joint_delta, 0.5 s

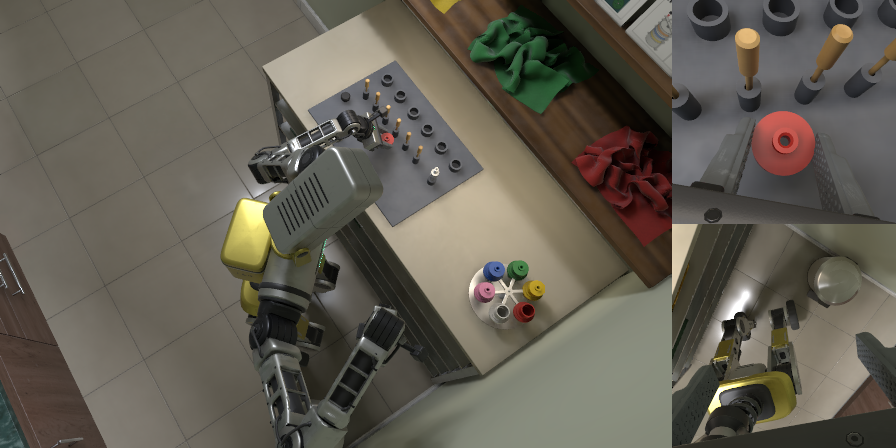R joints 141 49 -90 110 137 -112 71, 280 -189 473, 0 0 -100, 0 -100 0, 110. L joints -43 8 59 127 -132 64 -12, 196 523 68, 57 29 -77, 44 -90 -1, 46. Torso joints 465. Base. Camera 218 -345 1666, -7 32 -95, 97 24 1

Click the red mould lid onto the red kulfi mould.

L586557351608392607596487
